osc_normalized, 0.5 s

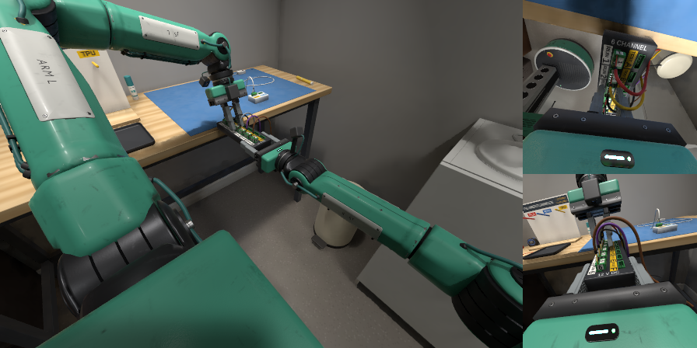R 440 498 865, -1 100 1, 100 1 0, 70. L 429 575 892, 2 -36 -93, 100 2 1, 21. Camera 108 69 1210, 48 57 -66, 77 -64 0

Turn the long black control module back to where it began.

[0.000, 0.000, 0.000, 0.000, 0.000, 0.000, -0.09, -0.004, 0.111, 0.308, 0.008, 0.014, 0.000, 0.62]
